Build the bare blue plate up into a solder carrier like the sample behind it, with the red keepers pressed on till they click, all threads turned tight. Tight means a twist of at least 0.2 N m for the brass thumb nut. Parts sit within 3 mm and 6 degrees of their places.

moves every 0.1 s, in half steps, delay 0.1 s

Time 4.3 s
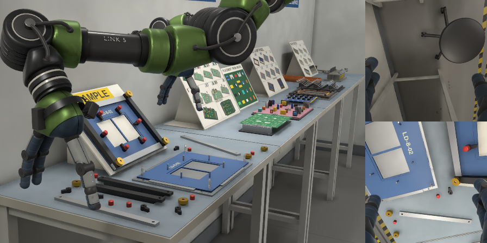C513 R499570632500600500420500560126t500425646i512574647m488574647e562486616 L453567430500600500580500440126t500575645i512426647m488426647e518509477

R506498499 L503498501
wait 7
R504496500
Rt500501500i500499500m500499500 Lt500499500i500501500m500501500
R503508503499494507500t500509500i500491500m500491500 L505498506498498505500t500491500i500509500m500509500
R503526507498486516500t500512500i500488500m500488500 L508498514495494509500t500488500i500512500m500512500
R506550513497472528500t500511500i500489500m500489500 L512500527489488520500t500489500i500511500m500511500
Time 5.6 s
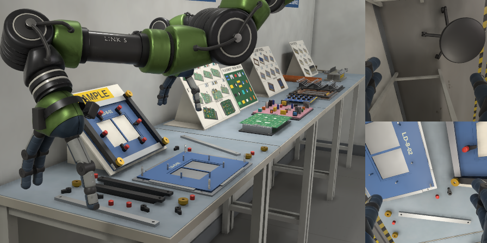C513 R498571632499600500419499559120t500430646i512568647m488568647e562486616 L453567430499600500580500440121t500570646i512432647m488432647e518509477

R510570517496456539500t500510499i500490499m500490499 L518500540483482532500t500489500i500511500m500511500
R522582519497440547500t500511500i500489500m500489500 L524502553479478547500t500489500i500511500m500511500
R537588519499428553500t500511500i500489500m500489500 L528502562477474561500t500489500i500511500m500511500
R556582512504420553500t500512500i500488500m500488500 L533504584484466566500t500489500i500511500m500511500
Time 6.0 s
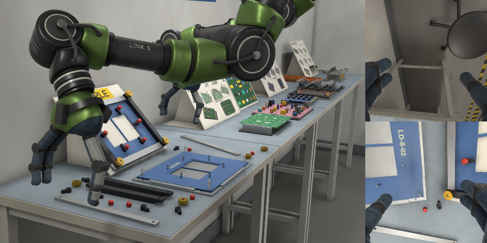C513 R499582635478597494409482537093t500444646i512554647m488554647e571497615 L455568436481598489585511448093t500556646i512446647m488446647e528517483

R574572504508414551500t500511497i500489496m500489496 L542506613497456567500t500489500i500511500m500511500
R592556496514408546500t500511492i500489491m500489491 L546508637516448561500t500489500i500511500m500511500
R610544490518406540500t500513486i500487485m500487485 L550510651534446551500t500489500i500511500m500511500
R628530487523404531500t500512487i500488488m500488488 L550510655546446539500t500489500i500512500m500512500
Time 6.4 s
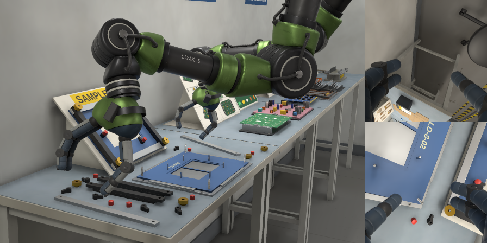C513 R510594636457589482411455491063t500459641i512539641m488539641e592515610 L460569454452585479586541469067t500543646i512459647m488459647e551526495

R643520482527404525500t500511491i500489492m500489492 L549510658554448528500t500488500i500512500m500512500
R652508482532404517500t500510496i500490497m500490497 L547510659561450519500t500488500i500512500m500512500
R658498480534408511500t500502498i500499499m500499499 L549510660565452513500t500487500i500513500m500513500
R659486484535412504500t500511495i500492497m500492497 L547510659568452505500t500496499i500502499m500502499
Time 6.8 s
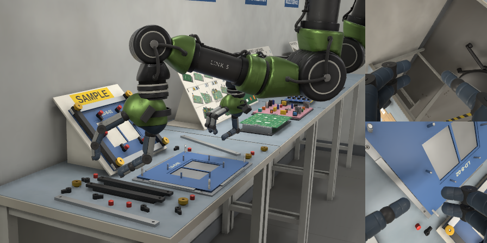C513 R533597633458586471436450442035t500473630i512525631m488525631e617526600 L468570480443581487580559509039t500529646i512472647m488472647e568528501

R658476486537416499500t500504498i500497499m500497499 L547510659568450496500t500489497i500509498m500509498
R655466490539422494500t500511495i500492497m500492497 L545510660567448483500t500495500i500505500m500505500
R652456493539426489500t500498502i500501501m500501501 L543510660564446471500t500491497i500508498m500508498
R650446497539430485500t500503500i500497500m500497500 L540508659555442456500t500481492i500515495m500515495
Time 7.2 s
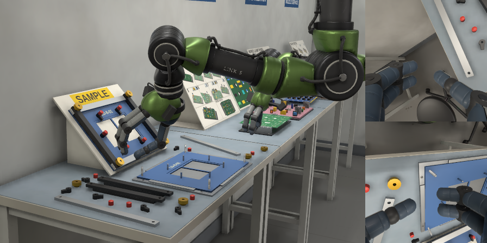C513 R558593631472592473472465411022t500481626i512520628m488520628e640528588 L475572506446584501572546552021t500519645i512480646m488480646e577528502

R645438501540432482500t500495504i500503502m500503502 L540508658544438441500t500497499i500502499m500502499
R634434501539438478500 L536506655528432431500t500492497i500507498m500507498
R621432505536446477500i500502501m500502501 L535506653512430424500t500511505i500493503m500493503
R599438506530456480500 L535506647501428434500
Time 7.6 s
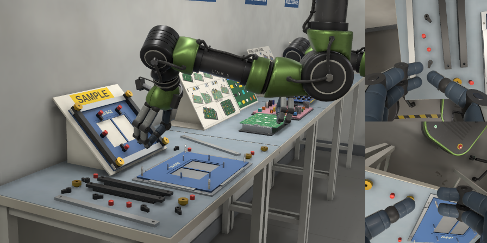C513 R582583632489599487505488401028t500477629i512522630m488522630e659525575 L482574531473596506556511582003t500509641i512488644m488488644e573528501

R577448505523466483500 L533504638498430451500i500494503m500494503
R550464504517478488500 L531504620499436472500
R529480502 L526502598501448487500
L519502566502462495500
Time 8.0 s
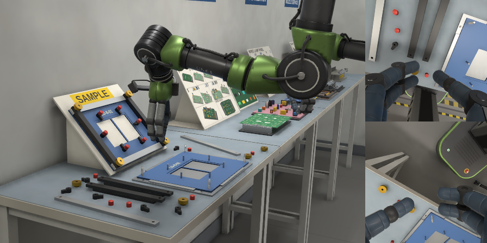C513 R594575633499600499523499403029t500476630i512522630m488522630e669520568 L487575553499600499522501597019t500518645i512482647m488482647e564528504

hold
L504500514
hold
hold
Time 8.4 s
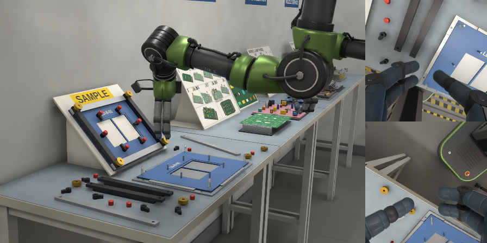C513 R595575633500600500524500403029t500476630i512522630m488522630e670519567 L489575559500600500510500600019t500519645i512482647m488482647e564528504

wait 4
L501498497
hold
hold
R504498498
hold
hold
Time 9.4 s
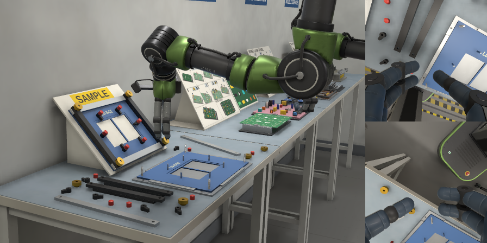C513 R595575633500600500524500403029t500476630i512522630m488522630e670519567 L489575559500600500510500600019t500519645i512482647m488482647e564528504

B501500501
B508501506
B521503515
B534506524
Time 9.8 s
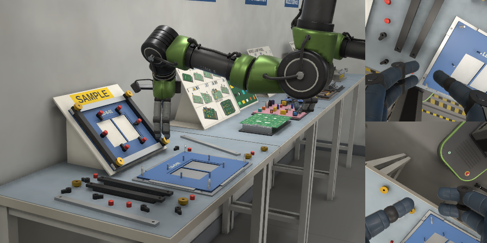C513 R594575633500600500525500403029t500476630i512522630m488522630e669519568 L488575558500600500509500600019t500519645i512482647m488482647e564528505

L491506504 B544507531
B550508535
B551508536
B547508534
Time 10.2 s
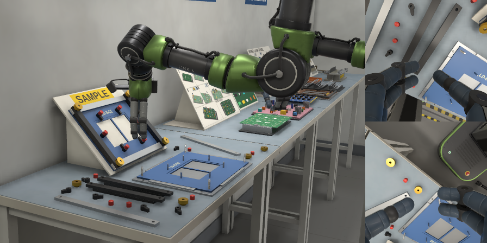C513 R569575639500600500533500406029t500476630i512522630m488522630e649519580 L470575555500600500501500600019t500519645i512482647m488482647e550528508

R506498495 B539507528
B527505520
B513502510
hold
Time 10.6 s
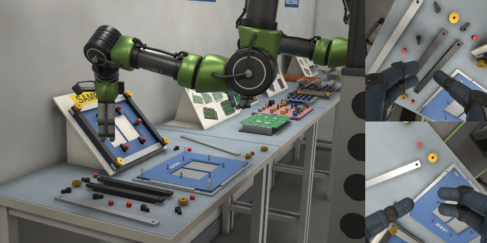C513 R544575642501600500541500409029t500476630i512522630m488522630e631519590 L453576550501600500492500600019t500519645i512482647m488482647e538528510

hold
hold
hold
hold
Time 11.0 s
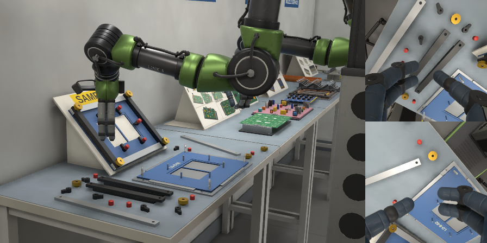C513 R545575642500600500541500409029t500476630i512522630m488522630e630519590 L454575550500600500492500600019t500519645i512482647m488482647e538528510

hold
hold
hold
hold
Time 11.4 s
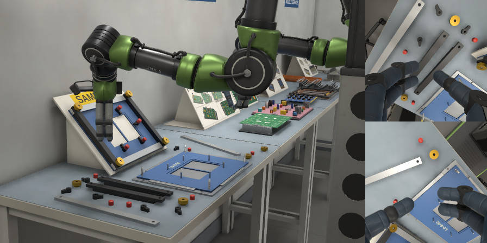C513 R543575642500600500541500409029t500476630i512522630m488522630e629519590 L452575550500600500492500600019t500519645i512482647m488482647e537528510

R497512512500514500500 L498516496500508500500
R486526528500530500500 L493540494500516500500
R473548552500552500500 L484572489500526500500
R463568569498570501500 L480596485500534500500
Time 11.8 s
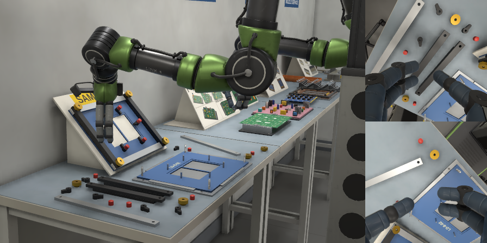C513 R543576644500600500536500407029t500476630i512522630m488522630e627520591 L453577550500600500495500600019t500519645i512482647m488482647e536528510

R455584586498586501500 L479608483501540502500
R451594596500596500500 L481608482501542502500
R451596601500602500500 L485588485501538502500
R453590600500602500500 L488564488500532500500
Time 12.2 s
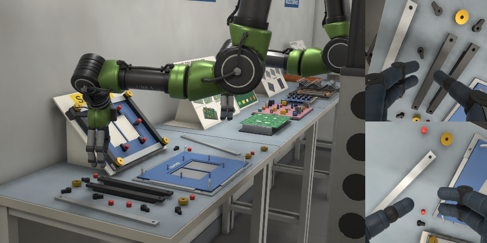C513 R536589656499600498493498400029t500476630i512522630m488522630e610526597 L449594547500600500516500599019t500519645i512482647m488482647e530528511

R457578589500596500500 L492536493500522500500
R464562577500586500500 L498518495
R472544561502572499500
R480528544502556499500
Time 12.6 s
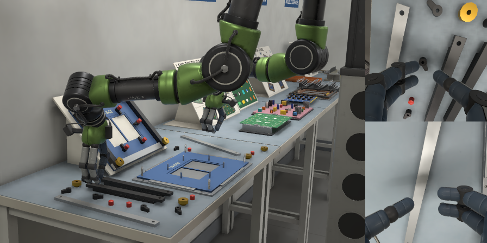C513 R528603671498600498442498419029t500476630i512522630m488522630e589528610 L447602546500600500530500595019t500519645i512482647m488482647e524527512

R490514526502534499500
hold
R499500503500506500500 L502498499
R502500499
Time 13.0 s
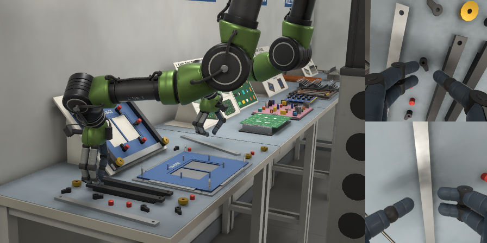C513 R526607677498600499424498436029t500476630i512522630m488522630e580527616 L447602545500600500530500595019t500519645i512482647m488482647e524527512

hold
hold
L500508500
L499520498500498500500
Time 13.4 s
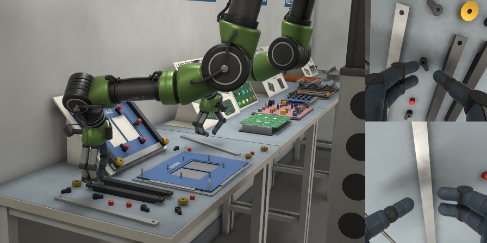C513 R526607677499600499423498436029t500476630i512522630m488522630e580527616 L447602545500600500530500595019t500519645i512482647m488482647e524527512

L498532496
L498538496501496502500
L501536497
L501532497
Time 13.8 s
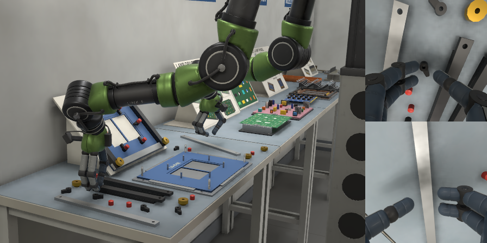C513 R526607677499600499423498436029t500476630i512522630m488522630e580527616 L447608545500600500529500596019t500519645i512482647m488482647e523526512

L502526499
L502520499
L502512499
hold
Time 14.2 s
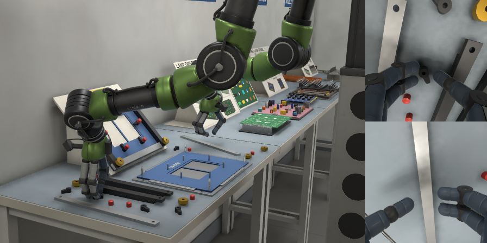C513 R526607677499600499423498436029t500476630i512522630m488522630e580527616 L447612545500600500528500596019t500519645i512482647m488482647e522526512

hold
hold
Lt500497501i500505500m500505500
Lt500496501
Lt500495500i500506500m500506500
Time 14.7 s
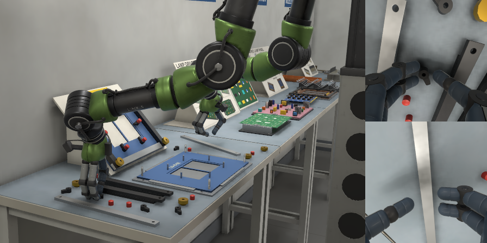C513 R526607677499600499423498436029t500476630i512522630m488522630e580527616 L447612545500600500528500596016t500517646i512484647m488484647e521526512

Lt500494500i500506500m500506500
Lt500494500i500506500m500506500
Lt500495500i500506500m500506500
Lt500498499i500502499m500502499
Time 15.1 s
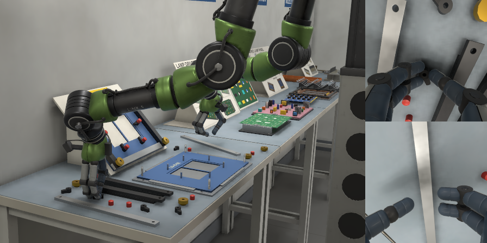C513 R526607677499600499423498436029t500476630i512522630m488522630e580527616 L447612545500600500529500596005t500512646i512490647m488490647e521526512

Lt500495497i500504498m500504498
L502498499
L502488499t500493497i500505498m500505498
L505474502500502500500t500494498
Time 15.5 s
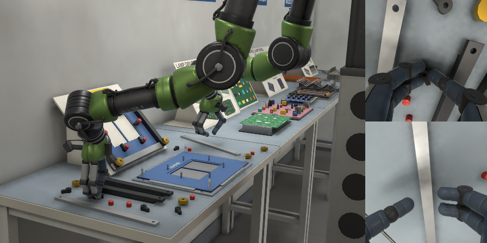C513 R526607677499600499423498436029t500476630i512522630m488522630e580527616 L447612545500600500529500596004t500511645i512490647m488490647e521526512

L520456520500508500500
L538442540500514500500
L561442567500522500500
L579450588500528500500
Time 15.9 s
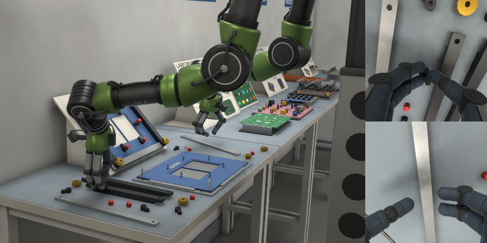C513 R526607677499600499423498436029t500476630i512522630m488522630e580527616 L450605549499600500533500594004t500511645i512490647m488490647e525527512

L591462602500534500500
L596474608500534500500
L597484610500534500500
L599492609501534497500
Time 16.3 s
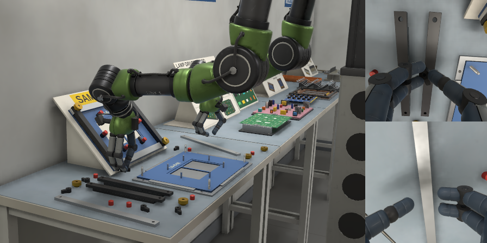C513 R526607677499600499423498436029t500476630i512522630m488522630e580527616 L464600565499600500549501587004t500511645i512490647m488490647e532528513

L599498609501536497500
L598502607502536499500
L591508602502536499500
L582514590502536499500
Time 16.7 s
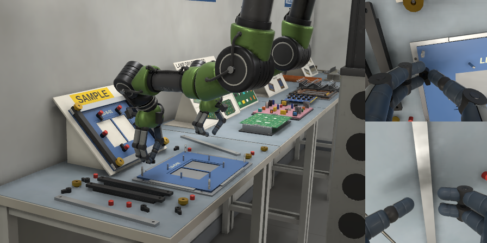C513 R526607677499600499423498436029t500476630i512522630m488522630e580527617 L480599583499600499566501575004t500511645i512490647m488490647e534528515

L566516574502532499500
L550516554502526499500
L530510533502516499500
hold
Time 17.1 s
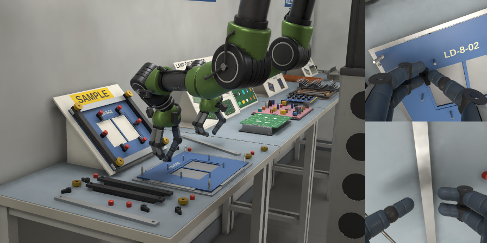C513 R526607677499600499423498436029t500476630i512522630m488522630e580527617 L490602595499600499578501563004t500511645i512490647m488490647e533527520

hold
L503498501
hold
hold
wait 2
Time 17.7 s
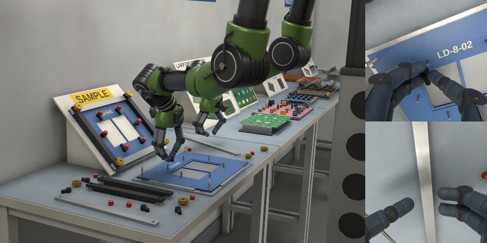C513 R526607677499600499423498436029t500476630i512522630m488522630e580527616 L491602596500600500579500561004t500511645i512490647m488490647e532527521

L501500502
L501502506500498500500
L500504509500496500500
L500504509
L500506504
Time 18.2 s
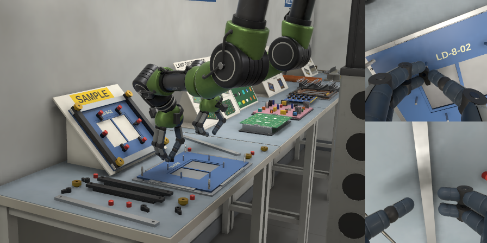C513 R526607677499600499423498436029t500476630i512522630m488522630e580527616 L491603598500600500578500562004t500511645i512490647m488490647e532527522

L501508502500498500500
L502510499
L502512499
L502514499
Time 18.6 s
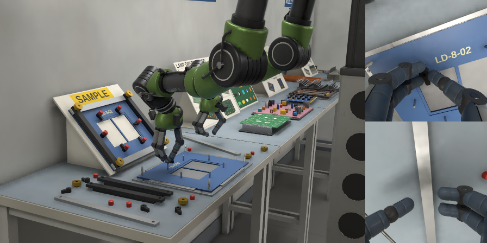C513 R526607677499600499423498436029t500476630i512522630m488522630e580527616 L491604598500600500578500563004t500511645i512490647m488490647e531527523

L501514497
L501514497
L499514498
L500514500
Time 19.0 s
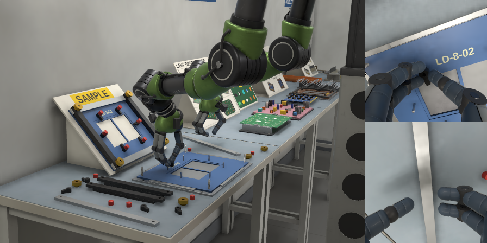C513 R526607677499600499423498436029t500476630i512522630m488522630e580527616 L491607598500600500578500563004t500511645i512490647m488490647e531526523

L500514500
L499514498
L499514498
hold
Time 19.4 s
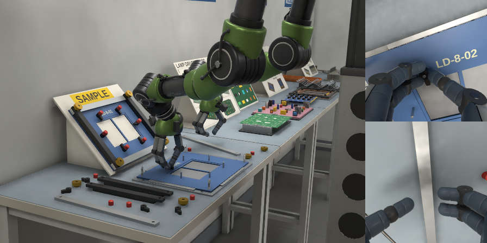C513 R526607677498600499423498436029t500476630i512522630m488522630e580527616 L491609598500600500578500563004t500511645i512490647m488490647e530526524

hold
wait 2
L501498497
hold
hold
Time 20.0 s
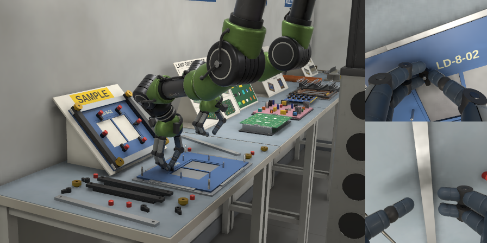C513 R526607677498600499423498436029t500476630i512522630m488522630e580527617 L491610598500600500578500563004t500511646i512491647m488490647e530526524

hold
L502500499t500497499i500503499m500503499
Lt500499500i500501500m500501500
L499502498t500501500i500499500m500499500
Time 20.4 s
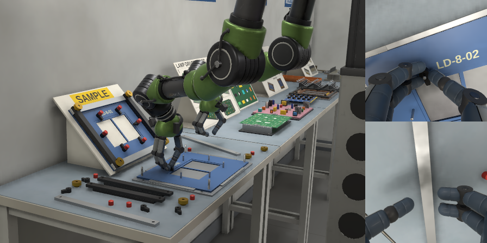C513 R526607677498600499423498436029t500476630i512522630m488522630e580527617 L491610598500600500578500563004t500511646i512490647m488490647e530526524

Lt500503500i500497500m500497500
Lt500504500i500496500m500496500
Lt500507500i500493500m500493500
L502500499t500507500m500492500
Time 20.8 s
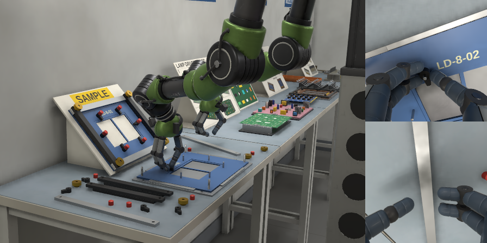C513 R526607677499600499423498436029t500476630i512522630m488522630e580527617 L491610598500600500578500563009t500514645i512488647m488488647e530526524

Lt500507500i500494500
Lt500505500m500495500
Lm500498500
L501496497t500501500
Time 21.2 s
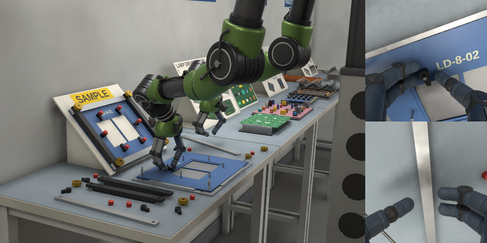C513 R526607677499600499423498436029t500476630i512522630m488522630e580527617 L491610598500600500578500563023t500521645i512482647m488481647e530526524

L501486497t500498499i500502499m500502499
L500468496t500495499i500504499m500504499
L496440491i500504499
L489420474500496500500t500501501i500499501m500499501
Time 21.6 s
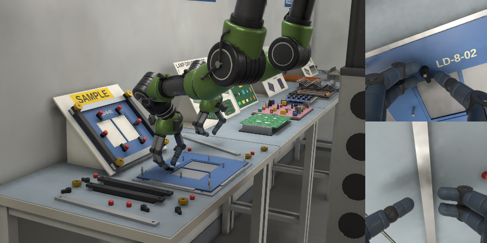C513 R526607677499600499423498436029t500476630i512522630m488522630e580527616 L491607598500600500578500563019t500519645i512484646m488483646e530526524

L474410446500490500500t500499500i500501500m500501500
L460418415500482500500t500501501i500498501m500499501
L445434391500478500500i500499500
L436454377500474500500
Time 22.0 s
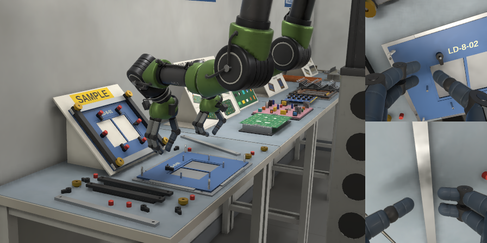C513 R526607677498600499423498436029t500476630i512522630m488522630e580527616 L486594589499600500574500568018t500518645i512483647m488483647e534528518

L432474368500474500500
L432490366499474498500
L431504364498476501500
L432518366498474501500
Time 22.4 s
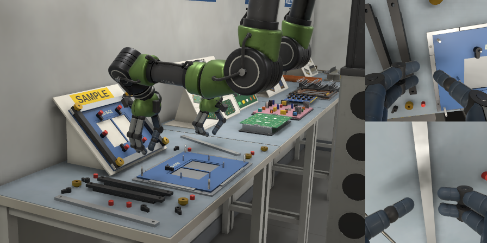C513 R526607677498600499423498436029t500476630i512522630m488522630e580527617 L475589569500600501563499578019t500519646i512483647m488482647e538528511

L432530368498474501500
L437542373498474501500
L442550386498474501500
L452552403498476501500
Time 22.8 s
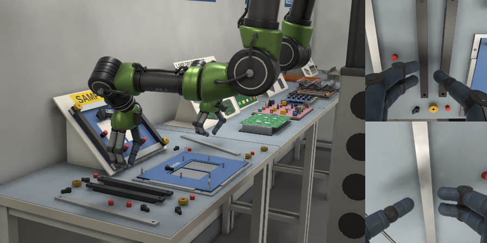C513 R526607677498600499423498436029t500476630i512522630m488522630e580527617 L464594548500600501551499586019t500519646i512483647m488482647e538528510

L462548425498480501500
L475540448498486501500
L487524471498492501500
hold
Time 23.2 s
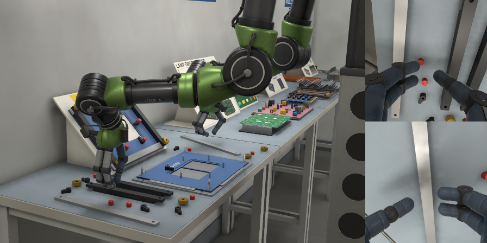C513 R526607677499600499423498436029t500476630i512522630m488522630e580527617 L458602536500600501542499591019t500519646i512483647m488482647e535528509

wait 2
L502500499
hold
L502508499
L502516499
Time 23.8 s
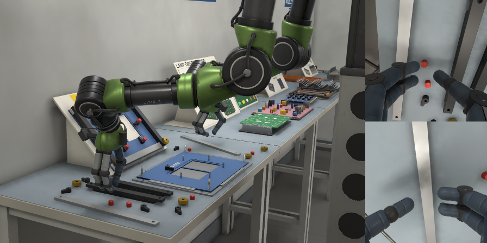C513 R526607677499600499423498436029t500476630i512522630m488522630e580527616 L458603535500600500541500591019t500519646i512483646m488482647e534528509

L504528498
L504536498
L504538498
L502534499
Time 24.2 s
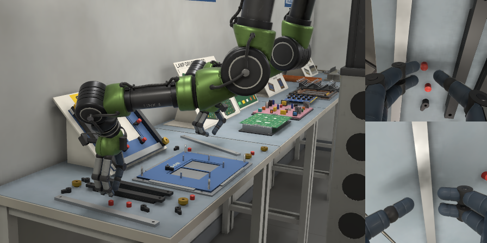C513 R526607677499600499423498436029t500476630i512522630m488522630e580527617 L458607535500600500541500591019t500519646i512483646m488482647e533528509

L502528499
L502522499
hold
hold
